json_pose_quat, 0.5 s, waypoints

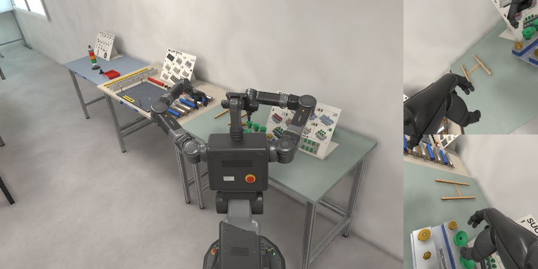R 508 -53 1021, 1 0 -100, 100 -3 1, 55, tips 15 12 124, 24 82 126, 6 82 125, -10 41 65, -22 40 58. L 621 260 1041, 0 -1 -100, -70 71 -1, 47, tips 15 -16 124, 24 -77 125, 6 -77 125, -10 -41 66, -22 -40 59. Base. Camera -1227 -77 2066, 82 16 -55, 12 -99 -11
{"right": {"position": [0.508, -0.053, 1.021], "rotation": [0.002, 0.716, 0.698, 0.004], "gripper": 0.055, "thumb": [0.015, 0.012, 0.124], "index": [0.024, 0.082, 0.126], "middle": [0.006, 0.082, 0.125], "ring": [-0.010, 0.041, 0.065], "little": [-0.022, 0.040, 0.058]}, "left": {"position": [0.621, 0.260, 1.041], "rotation": [0.002, 0.379, -0.925, 0.005], "gripper": 0.047, "thumb": [0.015, -0.016, 0.124], "index": [0.024, -0.077, 0.125], "middle": [0.006, -0.077, 0.125], "ring": [-0.010, -0.041, 0.066], "little": [-0.022, -0.040, 0.059]}, "base": [0.000, 0.000, 0.000]}

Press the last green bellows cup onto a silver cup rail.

{"right": {"position": [0.508, -0.054, 1.026], "rotation": [0.002, 0.716, 0.698, 0.003], "thumb": [0.015, 0.011, 0.124], "index": [0.023, 0.083, 0.126], "ring": [-0.010, 0.040, 0.065], "little": [-0.021, 0.039, 0.060]}, "left": {"rotation": [0.002, 0.379, -0.925, 0.004], "thumb": [0.016, -0.016, 0.124], "index": [0.024, -0.078, 0.125], "little": [-0.022, -0.040, 0.060]}}
